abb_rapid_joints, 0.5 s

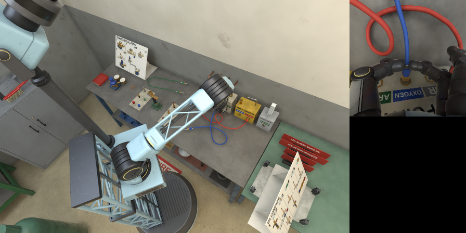R joints -8 67 27 89 -27 30 -84, 680 375 45, -8 19 -98, -59 78 20, 4, tips 0 -16 158, 30 93 177, 0 11 160, -30 93 177. Torso joints 675. Base. Camera 279 -404 1344, 5 55 -84, 94 -32 -15
MoveAbsJ [-8.1,67.4,27.2,88.5,-26.5,30.4,-83.9], vmax, fine, tool0;
g_MoveTo 4.4;
Set_thumb [0.0,-16.4,157.7];
Set_index [30.3,92.6,176.9];
Set_middle [0.0,11.3,160.1];
Set_ring [-30.3,92.5,176.8];
Set_torso [674.7];
Set_base [0.0,0.0,0.0];

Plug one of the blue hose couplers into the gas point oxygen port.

MoveAbsJ [-8.3,68.4,27.8,86.0,-26.6,31.4,-84.8], vmax, fine, tool0;
g_MoveTo 0.0;
Set_thumb [0.0,-9.5,154.9];
Set_index [30.3,93.9,176.8];
Set_middle [0.0,1.0,154.9];
Set_ring [-30.3,93.8,176.8];
Set_base [0.3,0.0,0.0];
